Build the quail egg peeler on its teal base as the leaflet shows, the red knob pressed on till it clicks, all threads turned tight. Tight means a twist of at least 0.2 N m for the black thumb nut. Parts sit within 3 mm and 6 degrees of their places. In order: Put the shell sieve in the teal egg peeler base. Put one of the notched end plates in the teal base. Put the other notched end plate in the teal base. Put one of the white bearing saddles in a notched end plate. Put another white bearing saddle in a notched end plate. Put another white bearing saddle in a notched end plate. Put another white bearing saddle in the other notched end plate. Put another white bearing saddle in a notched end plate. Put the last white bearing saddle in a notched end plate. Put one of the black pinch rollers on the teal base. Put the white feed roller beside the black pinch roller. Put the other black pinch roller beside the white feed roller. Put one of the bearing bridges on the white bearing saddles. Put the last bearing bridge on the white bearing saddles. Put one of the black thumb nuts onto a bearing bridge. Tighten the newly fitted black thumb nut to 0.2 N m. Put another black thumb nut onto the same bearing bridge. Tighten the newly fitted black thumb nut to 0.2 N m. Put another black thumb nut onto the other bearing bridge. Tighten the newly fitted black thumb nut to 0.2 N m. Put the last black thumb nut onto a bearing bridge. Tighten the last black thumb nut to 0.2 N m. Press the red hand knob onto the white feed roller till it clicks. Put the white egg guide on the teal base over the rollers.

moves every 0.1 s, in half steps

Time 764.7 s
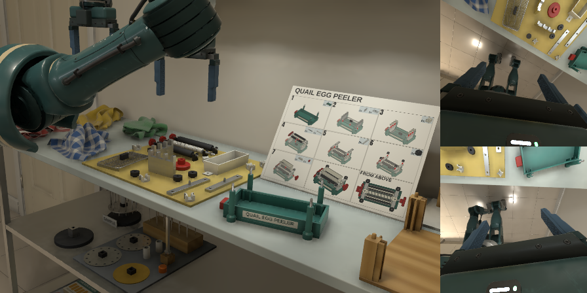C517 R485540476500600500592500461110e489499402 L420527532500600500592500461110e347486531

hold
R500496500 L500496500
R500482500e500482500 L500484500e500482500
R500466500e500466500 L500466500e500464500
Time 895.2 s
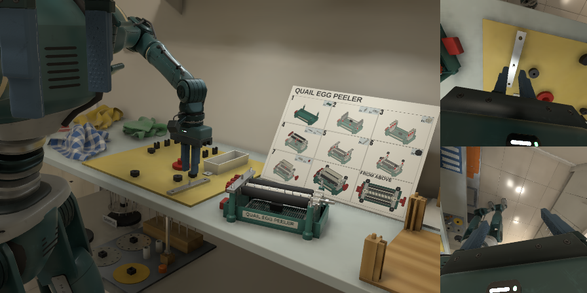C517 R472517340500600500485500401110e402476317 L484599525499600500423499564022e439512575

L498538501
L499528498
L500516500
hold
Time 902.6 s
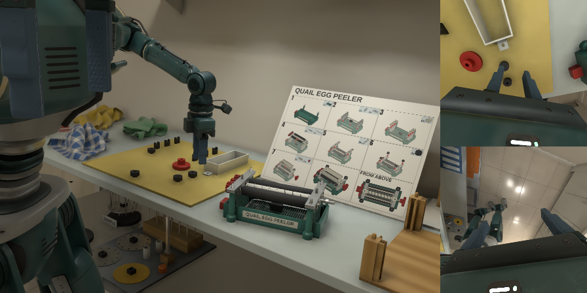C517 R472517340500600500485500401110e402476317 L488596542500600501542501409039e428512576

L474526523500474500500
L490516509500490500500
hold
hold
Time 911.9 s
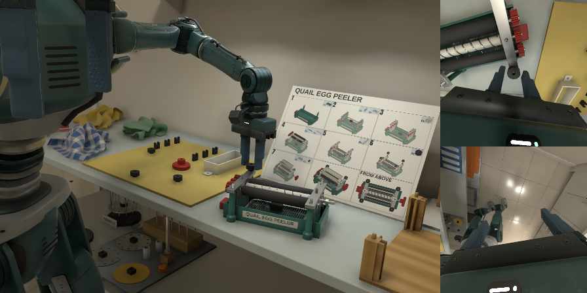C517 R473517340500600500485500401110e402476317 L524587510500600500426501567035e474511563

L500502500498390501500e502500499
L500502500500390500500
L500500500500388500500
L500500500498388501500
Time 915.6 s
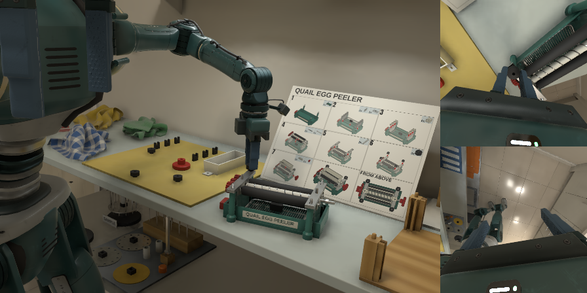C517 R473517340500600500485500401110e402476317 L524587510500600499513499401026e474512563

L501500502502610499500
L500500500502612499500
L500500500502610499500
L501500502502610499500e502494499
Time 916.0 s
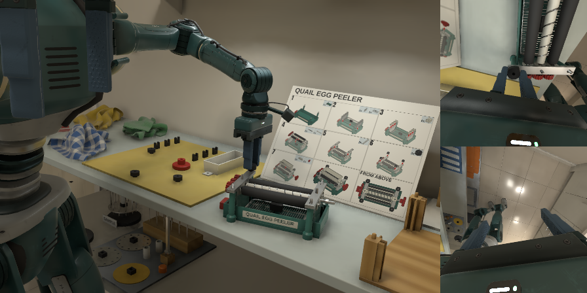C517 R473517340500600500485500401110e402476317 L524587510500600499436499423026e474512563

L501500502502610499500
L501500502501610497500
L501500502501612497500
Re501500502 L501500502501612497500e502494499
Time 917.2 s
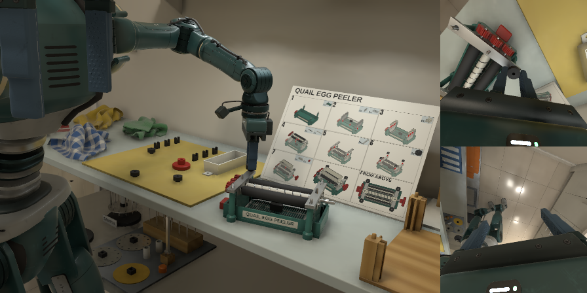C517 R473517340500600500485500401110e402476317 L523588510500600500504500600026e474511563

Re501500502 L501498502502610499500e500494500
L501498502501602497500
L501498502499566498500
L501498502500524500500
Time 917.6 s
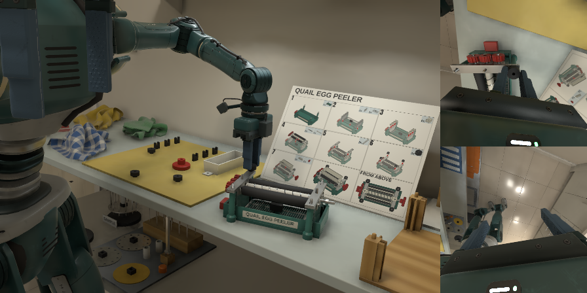C517 R473517340500600500485500401110e402476317 L524588510500600499560501580026e474511563

hold
hold
L501498502500454500510
L501498502500406500509
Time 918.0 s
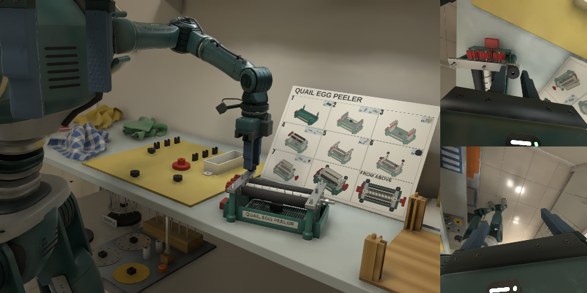C517 R473517340500600500485500401110e402476317 L524587511500600499540500591036e474511563

Re500502500 L500500500500390500500e502496499
L499500498500388500500
L499500498498390501500
L500502500498390501500
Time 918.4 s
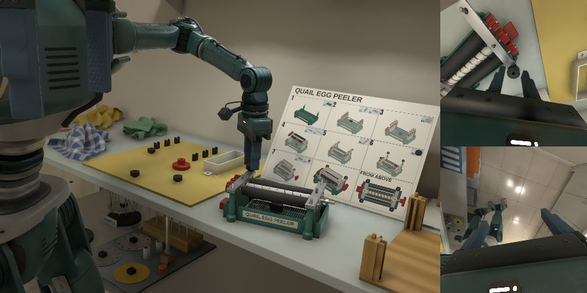C517 R473517340500600500485500401110e402476317 L524587511500600499459501591035e474511563

L500500500498388501500e503500501
L500500500500390500500
L499500498500390500500
L499500498498390501500
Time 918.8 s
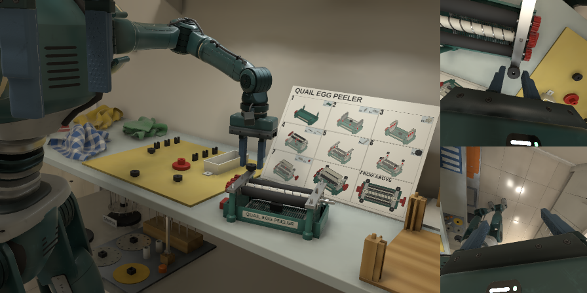C517 R473517340500600500485500401110e402476317 L524587510501600500405501532035e474511563

Re501500502 L500500500498388501500e502496499
L501500502498388501500
L500498500500390500500
L498500501501390502500
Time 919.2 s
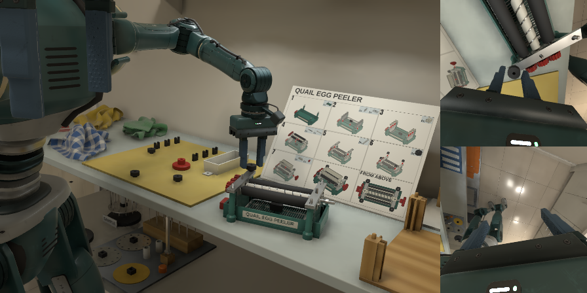C517 R473517340500600500485500401110e402476317 L523587511500600500413500451035e474511563

L500500500498390501500
L502500499498390501500e501498502
L500500500498390501500
L500500500500388500500
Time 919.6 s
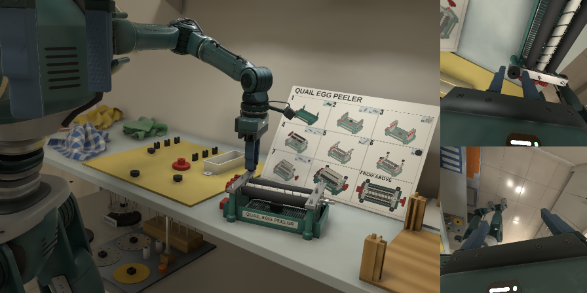C517 R473517340500600500485500401110e402476317 L524587511500600500477500403035e474512563

L500502500500390500500
L500500500498390501500e501496502
L500500500498388501500
L500498500500390500500
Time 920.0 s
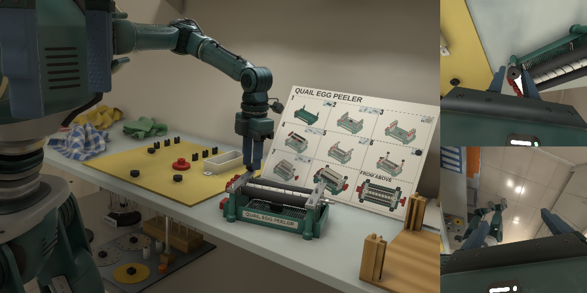C517 R473517340500600500485500401110e402476317 L524587511500600499547499412035e474512563

L500500500500390500500
L500500500500390500500e502500499
L500502500498390501500
L500500500498388501500
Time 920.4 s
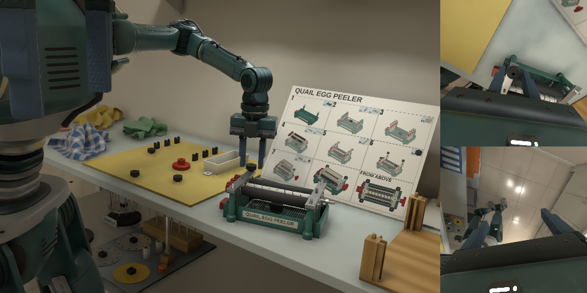C517 R473517340500600500485500401110e402476317 L524587510500600499599500485035e474512563

L500500500500388500500
L500500500500396500500e502498499
L500500500500436500500
L500500500500478500500
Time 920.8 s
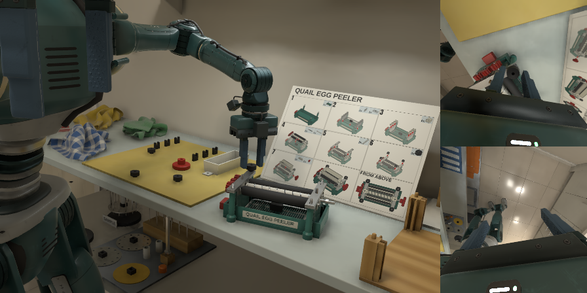C517 R473517340500600500485500401110e402476317 L524587511500600500590500543035e474512563

L500502500500496500500
hold
hold
L500500500500546500465
L500500500500592500500
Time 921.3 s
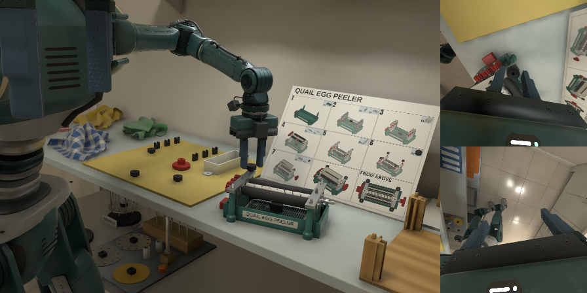C517 R473517340500600500485500401110e402476317 L524588510500600500595500532029e474513563

L500500500500610500500
L501500502502610499500e502494499
L501500502501610497500
L501500502499612498500
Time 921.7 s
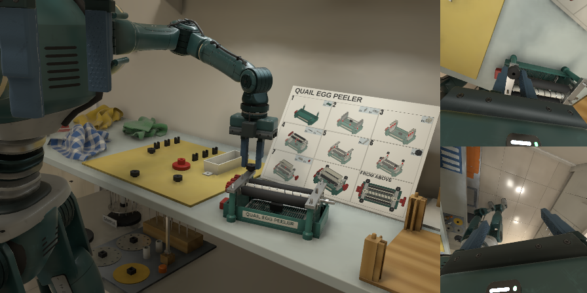C517 R473517340500600500485500401110e402475317 L524588510500600500588500452026e474512563

L501500502500610500500
L501500502502610499500e504496499
L501500502502612499500
L501500502502610499500
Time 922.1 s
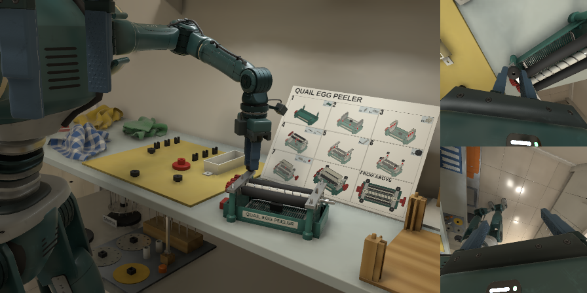C517 R472517340500600500485500401110e402476317 L524588510500600499523499403025e474512563

L501500502502610499500
L501500502502610499500e503494501
L501500502502612499500
L501500502502612499500
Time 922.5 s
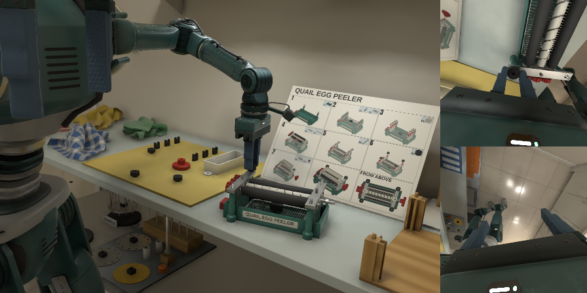C517 R473517340500600500485500401110e402476317 L523588510500600499454499411025e474512563

L501500502501612497500
L501500502501612497500e503496501
L501500502501610497500
L501500502503610497500
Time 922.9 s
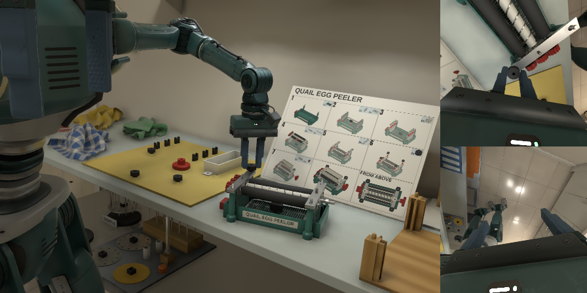C517 R473517340500600500485500401110e402476317 L524588510499600499401499484025e474511563

L501498502503612497500
L500498500501610497500e502494499
L500498500500610500500
L500498500500610500500
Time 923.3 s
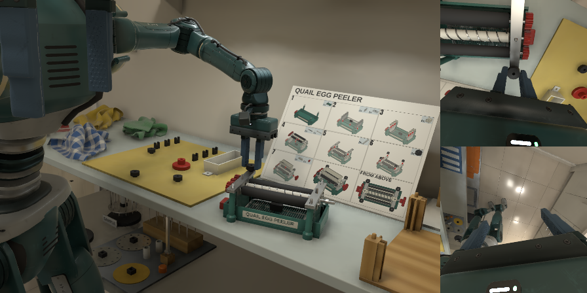C517 R473517340500600500485500401110e402475317 L524588510500600500422500562025e474511563

L501498502502610499500
Re501500502 L501498502501612497500e500496500
L501498502502612499500
L501498502502610499500
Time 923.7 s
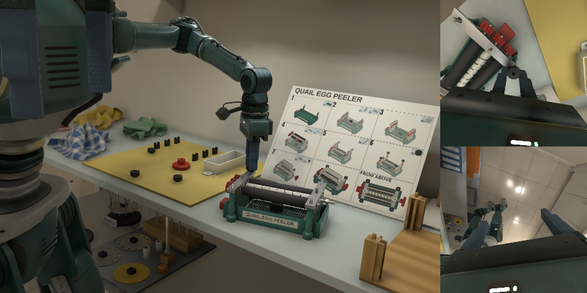C517 R473517340500600500485500401110e402475317 L524588510500600500493500600025e474511563

L500498500502612499500
Re500502500 L501498502502604499500e502494499
L501498502502564499500
L501498502502522499500
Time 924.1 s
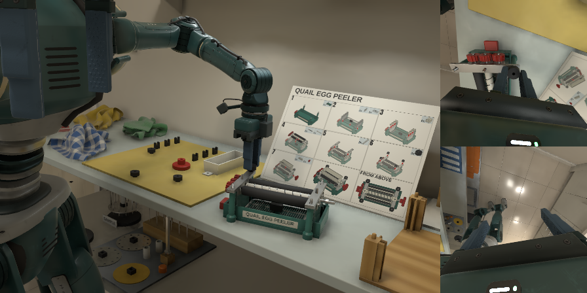C517 R473517340500600500485500401110e402476317 L524588510500600499558501581025e475510563

hold
hold
L501498502500454500510
L501498502500408500500
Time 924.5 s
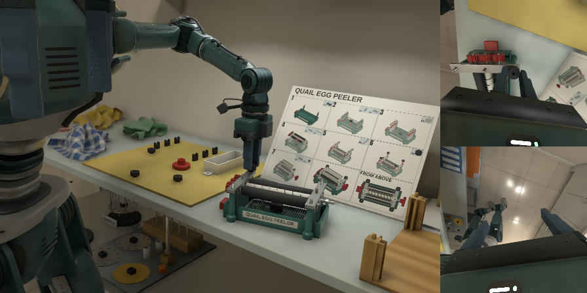C517 R473517340500600500485500401110e402476317 L524588510500600499549501587028e474510563

L500500500500390500500
L499500498500390500500e503500501
L500500500500390500500
L500500500500388500500
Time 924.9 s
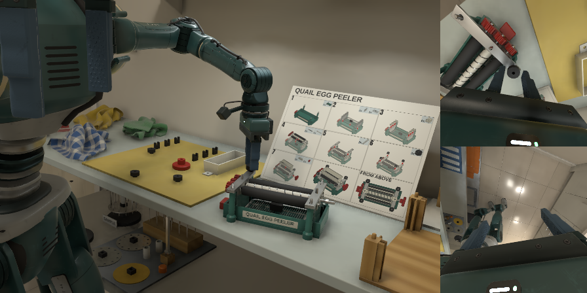C517 R473517340500600500485500401110e402475317 L524587511500600499470501595035e474511563

L498502501500388500500e502500499
L500500500500390500500
L501500497498390501500
Re501500502 L500500500498390501500e500500500
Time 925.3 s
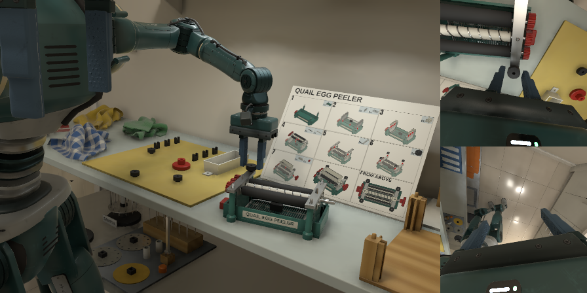C517 R473517340500600500485500401110e402475317 L524588510500600500409500541035e474511563

L500500500500390500500
L500500500500390500500
L498500501498390501500
L500500500498388501500e501498502
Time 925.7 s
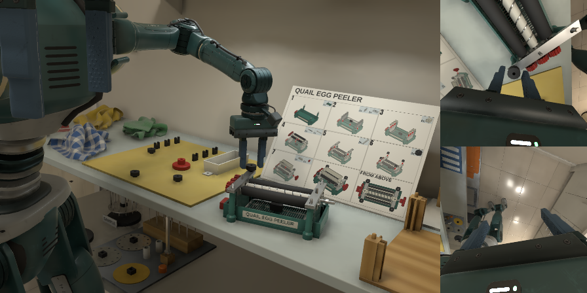C517 R473517340500600500485500401110e402475317 L524588511500600500408500461035e474512563

L500500500498388501500
L500500500500390500500
L500500500500390500500
L500500500498390501500e504498499
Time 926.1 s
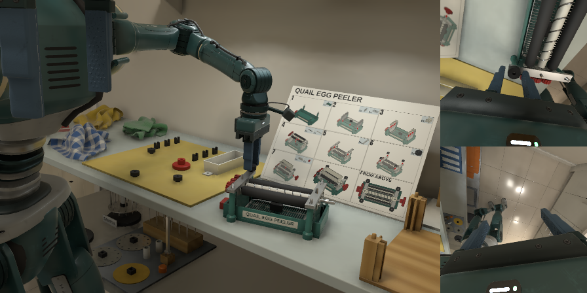C517 R473517340500600500485500401110e402475317 L524588511500600500467500406035e474512563

L500500500498390501500
L500500500500388500500
L500500500500390500500
L500500500498390501500e499498503
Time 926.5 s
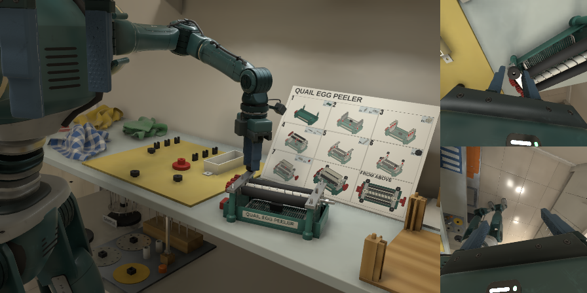C517 R473517340500600500485500401110e402476317 L524588511500600500546500411035e474512563

L500500500498388501500
L500500500500390500500
L500500500500390500500
L500500500498390501500e502498499
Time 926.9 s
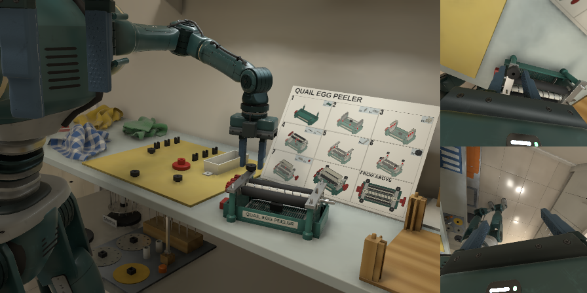C517 R473517340500600500485500401110e402476317 L524588511500600500597500475035e474513563

L500500500498390501500
L500500500500398500500
L500500500500436500500
L500502500500476500500
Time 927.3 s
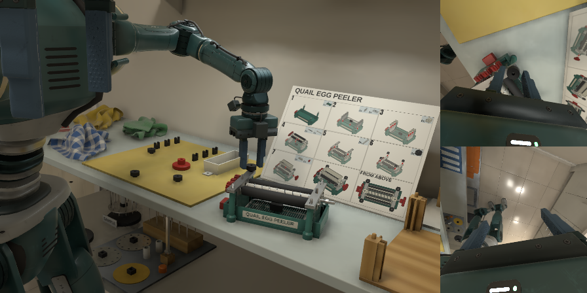C517 R473517340500600500485500401110e402476317 L524588511500600500591500542035e474513563

hold
hold
hold
L500500500500546500464
